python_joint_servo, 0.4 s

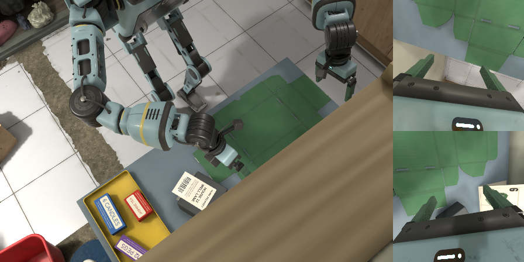R joints 111 38 -80 79 78 -66 -54, 686 -205 905, 40 25 -88, 91 2 42, 110. L joints 114 27 -80 65 74 -82 -56, 696 208 909, 27 -2 -96, -96 6 -27, 110. Torso joints 377. Base. Camera 914 -464 1914, -35 22 -91, 63 77 -6
right.servo_j([1.937, 0.658, -1.393, 1.374, 1.366, -1.145, -0.937])
right.gripper.move(0.110)
left.servo_j([1.996, 0.468, -1.400, 1.140, 1.291, -1.432, -0.971])
left.gripper.move(0.110)
torso.move(0.377)
base.move(0.000, 0.000, 0.000)

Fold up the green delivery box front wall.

right.servo_j([1.961, 0.586, -1.388, 1.319, 1.309, -1.350, -0.849])
